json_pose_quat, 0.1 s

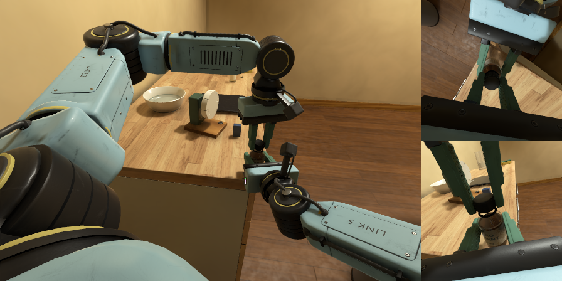R 425 345 47, 49 85 -21, 87 -50 1, 39. L 422 341 95, 1 1 -100, -89 45 -1, 26. Camera 73 71 398, 49 66 -57, 81 -59 0
{"right": {"position": [0.425, 0.345, 0.047], "rotation": [0.312, -0.673, -0.390, -0.546], "gripper": 0.039}, "left": {"position": [0.422, 0.341, 0.095], "rotation": [0.009, -0.526, 0.850, 0.001], "gripper": 0.026}}

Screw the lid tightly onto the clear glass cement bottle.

{"right": {"rotation": [0.312, -0.675, -0.390, -0.544], "gripper": 0.029}, "left": {"position": [0.421, 0.341, 0.093], "rotation": [0.007, -0.338, 0.941, 0.003], "gripper": 0.001}}
